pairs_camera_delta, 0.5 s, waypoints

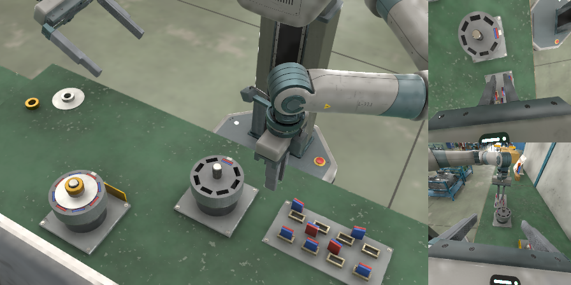R -203 -193 986, 74 66 10, -53 67 -51, 128. L 128 78 998, 0 65 76, 55 -63 55, 21. Camera 936, 0 -66 -75

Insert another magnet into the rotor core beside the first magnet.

R: position x=+0 y=+0 z=+0 rotation rx=-0.1 ry=+0.0 rz=+0.0 | L: position x=+105 y=+66 z=-42 rotation rx=-0.1 ry=+3.1 rz=+3.1
